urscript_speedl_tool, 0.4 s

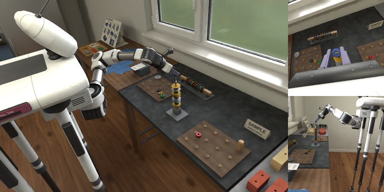R 104 588 1011, 62 71 34, 48 0 -88, 27. Base. Camera 902, -7 58 81, 99 13 0

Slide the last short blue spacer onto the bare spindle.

speedl(in_tool([-0.068, 0.001, 0.069, 0.00, 0.00, 0.00]), a=5)
rq_move(206)
set_base([0.000, 0.000, 0.000])
